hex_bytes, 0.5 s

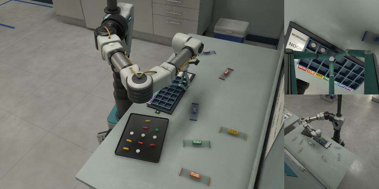R 148 880 990, 0 100 0, -48 0 -88, 14, tips 0 -13 166, 12 7 167, -12 7 167. Base. Camera 1744, -5 68 74, 100 7 0

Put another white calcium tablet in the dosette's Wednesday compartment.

7FD7F386E800800800EE58008008008008008007F380B80A800800800
